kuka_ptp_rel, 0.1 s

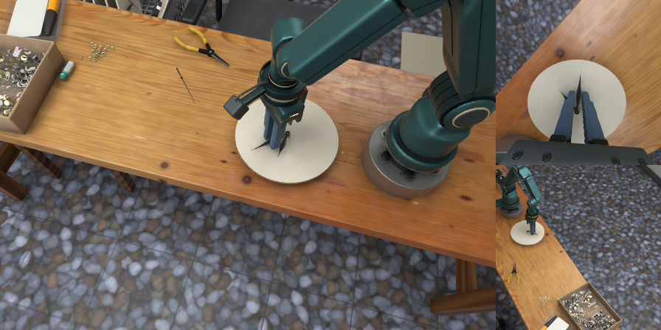R joints -17 23 119 0 38 156, 249 34 756, 0 -1 -100, 67 -75 0, 13. Camera 229 371 1293, 8 -45 -89, -97 -25 4

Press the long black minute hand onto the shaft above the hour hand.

PTP_REL {A1 0.03, A2 0.09, A3 0.13, A4 0.00, A5 -0.22, A6 -0.03}
